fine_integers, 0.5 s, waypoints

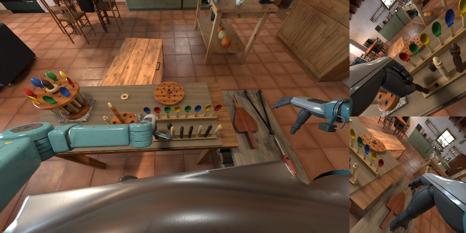R 295 -469 266, 0 0 -100, 100 0 0, 96, tips 15 -12 123, 21 106 124, 4 106 125. L 368 59 144, 0 0 -100, -100 -1 0, 11, tips 16 -33 124, 21 -59 125, 4 -60 125. Base. Camera 103 -9 682, 52 -7 -85, -13 -99 0
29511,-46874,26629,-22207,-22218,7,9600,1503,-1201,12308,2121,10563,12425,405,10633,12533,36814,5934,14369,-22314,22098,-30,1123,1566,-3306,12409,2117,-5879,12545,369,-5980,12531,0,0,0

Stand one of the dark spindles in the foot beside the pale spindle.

29507,-46876,26639,-22207,-22219,8,9600,1500,-1198,12309,2123,10561,12426,403,10631,12534,38680,7757,18713,-21919,22486,-55,0,1646,-4791,11881,2037,-4944,12204,428,-5546,12279,1,0,0
